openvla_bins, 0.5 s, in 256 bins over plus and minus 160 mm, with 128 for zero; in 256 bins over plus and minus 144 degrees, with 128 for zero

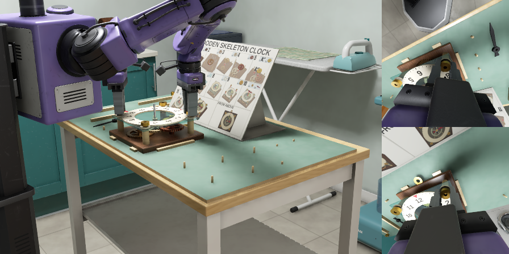R -2 -50 1506, 2 95 30, 37 27 -89, 24. L -224 -57 1545, 3 95 30, 0 -30 95, 24. Base. Camera 501, -2 -95 -30

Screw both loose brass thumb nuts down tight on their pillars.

128 128 128 128 128 128 106 127 128 128 128 128 128 106 128 128 128
